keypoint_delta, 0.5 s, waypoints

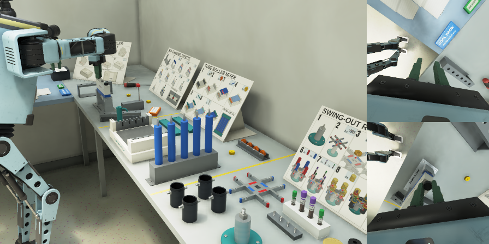R -476 534 1991, 1 100 0, 24 0 97, 20. L -748 514 2108, -1 100 0, 65 1 76, 30. Base. Camera 1508, 0 38 93, 100 0 0

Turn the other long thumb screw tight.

R500500500501500521499500480 B500500500
